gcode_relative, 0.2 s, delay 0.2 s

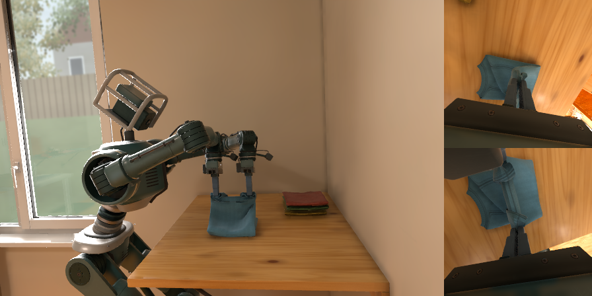R 348 37 141, 3 -20 -98, 0 -98 20, 4. L 478 40 140, 2 -20 -98, 1 -98 20, 7. Base. Camera 579 -1209 451, -16 98 -11, 99 15 -6

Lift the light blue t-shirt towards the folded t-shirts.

T1 G91 G1 X-0.5 Y9.6 Z-18.3 A-3.0 B0.0 C-0.1 S0.0
T2 G91 G1 X0.0 Y9.4 Z-18.2 A-3.5 B0.1 C0.0 S7.9
